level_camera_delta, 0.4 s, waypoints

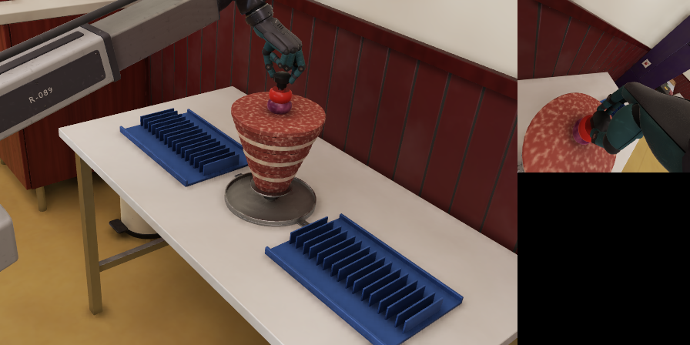R 96 537 1337, 1 100 2, 93 0 -36, 33, tips 17 23 121, 25 70 124, 6 73 123, -8 29 70, -16 30 60. Base. Camera 886, 4 52 86, 100 -7 0

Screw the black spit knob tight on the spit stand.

R499500499498560501485t498520494i497482496m499486496r500500495l501501497 B500500500
